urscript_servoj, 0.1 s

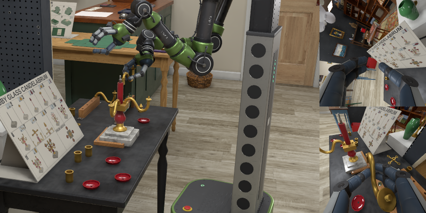R joints -47 14 87 56 -79 36, 397 319 950, 28 79 -54, 96 -25 13, 5, tips 0 -11 145, 12 11 146, -12 10 147. L joints 41 -1 138 2 -103 28, 426 563 1126, 51 80 -31, 9 -41 -91, 25, tips 0 22 146, 12 -20 146, -12 -20 147. Torso joints 667. Base. Camera -439 2148 1491, 33 -89 -32, -93 -36 3
servoj([-0.8197, 0.2426, 1.5161, 0.9858, -1.3788, 0.6274]) # right
rq_move(246) # right
set_thumb([0.000, -0.011, 0.145]) # right
set_index([0.012, 0.011, 0.146]) # right
set_middle([-0.012, 0.010, 0.147]) # right
servoj([0.7098, -0.0091, 2.4098, 0.0292, -1.7918, 0.4806]) # left
rq_move(204) # left
set_thumb([0.000, 0.022, 0.146]) # left
set_index([0.012, -0.020, 0.146]) # left
set_middle([-0.012, -0.020, 0.147]) # left
set_torso([0.667])
set_base([0.000, 0.000, 0.0000])

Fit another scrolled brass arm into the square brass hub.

servoj([-0.9148, 0.3849, 1.3244, 0.9963, -1.3739, 0.5765]) # right
rq_move(255) # right
set_thumb([0.000, 0.004, 0.138]) # right
set_index([0.012, -0.002, 0.141]) # right
set_middle([-0.012, -0.005, 0.140]) # right
set_thumb([0.000, 0.021, 0.145]) # left
set_index([0.012, -0.021, 0.146]) # left
set_middle([-0.012, -0.021, 0.147]) # left
